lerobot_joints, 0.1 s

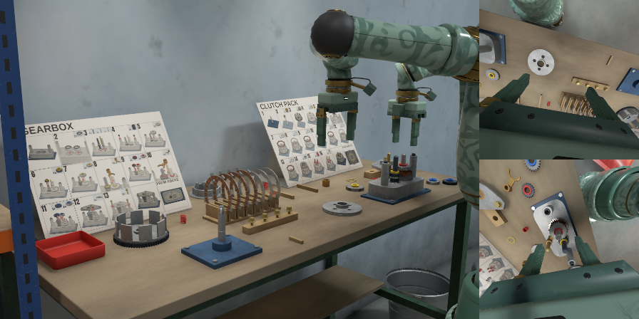R joints 90 27 -95 115 115 -103 42, 380 -67 170, -1 1 -100, -98 20 1, 60. L joints 115 63 -114 127 120 -95 90, 379 274 218, 1 0 -100, 0 100 0, 110. Torso joints 358. Base. Camera -457 1378 466, 72 -66 -22, -67 -74 0
{"right_j1.pos": 90.1, "right_j2.pos": 26.6, "right_j3.pos": -94.9, "right_j4.pos": 115.0, "right_j5.pos": 114.6, "right_j6.pos": -102.5, "right_j7.pos": 42.1, "right_grip.pos": 54, "left_j1.pos": 114.8, "left_j2.pos": 63.4, "left_j3.pos": -114.2, "left_j4.pos": 127.0, "left_j5.pos": 120.4, "left_j6.pos": -94.7, "left_j7.pos": 90.1, "left_grip.pos": 100, "t1.pos": 357.8, "forward.pos": 0.0, "left.pos": 0.0, "turn_left.pos": 0.0}

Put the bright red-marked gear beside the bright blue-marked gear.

{"right_j1.pos": 89.1, "right_j2.pos": 26.6, "right_j3.pos": -95.0, "right_j4.pos": 114.7, "right_j5.pos": 113.4, "right_j6.pos": -102.2, "right_j7.pos": 41.6, "right_grip.pos": 54, "left_j1.pos": 114.8, "left_j2.pos": 63.4, "left_j3.pos": -114.2, "left_j4.pos": 126.9, "left_j5.pos": 120.4, "left_j6.pos": -94.7, "left_j7.pos": 90.1, "left_grip.pos": 100, "t1.pos": 357.8, "forward.pos": 0.0, "left.pos": 0.0, "turn_left.pos": 0.0}
